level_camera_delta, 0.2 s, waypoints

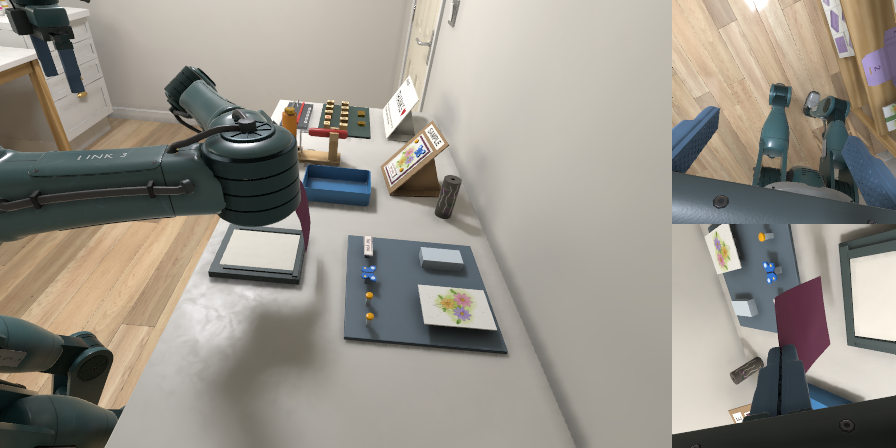R -59 351 581, 71 70 -3, -70 71 2, 0. L -493 243 730, 0 100 0, 76 0 -65, 110. Base. Camera 524, 4 60 80, 100 -7 0

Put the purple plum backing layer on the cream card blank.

R480502500500500501499 L500500500 B500500500
